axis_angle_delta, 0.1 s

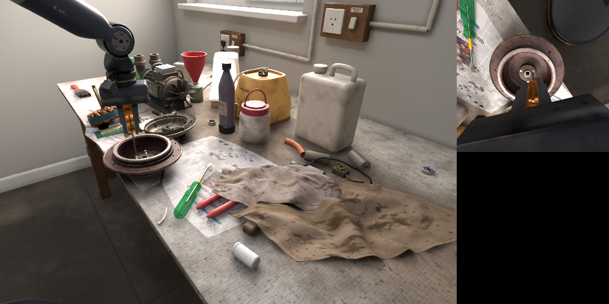R 554 30 131, 1 0 -100, -94 34 0, 19. Base. Camera 356 -702 461, 50 71 -49, 82 -57 0

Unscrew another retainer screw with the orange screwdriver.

position: 0.0 0.1 -0.3; rotation: 0.00 0.00 1.00 28.0; gripper: 0.0
base: 0.0 0.0 0.0
